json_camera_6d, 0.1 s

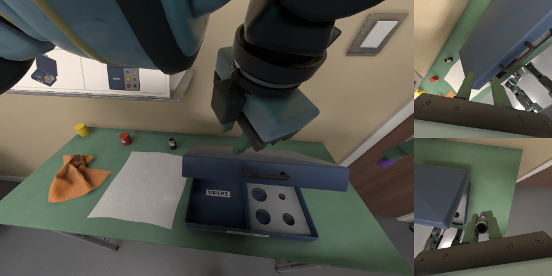R 379 28 273, -8 53 85, 96 -18 20, 17. L 45 -2 237, -7 48 87, 38 82 -42, 36. Base. Head 0 44. Camera 460, 0 -72 -69
{"right": {"position": [0.379, 0.028, 0.273], "rotation": [-0.259, -0.831, 0.493, 0.963, -0.182, 0.199], "gripper": 0.017}, "left": {"position": [0.045, -0.002, 0.237], "rotation": [0.920, -0.305, 0.246, 0.385, 0.821, -0.421], "gripper": 0.036}, "base": [0.000, 0.000, 0.000], "head": [0.002, 0.768]}

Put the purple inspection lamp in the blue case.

{"right": {"position": [0.378, 0.028, 0.274], "rotation": [-0.259, -0.830, 0.493, 0.963, -0.183, 0.198], "gripper": 0.011}, "left": {"position": [0.044, -0.002, 0.238], "rotation": [0.920, -0.306, 0.244, 0.385, 0.821, -0.421], "gripper": 0.036}, "base": [-0.015, 0.017, -0.109], "head": [0.001, 0.767]}
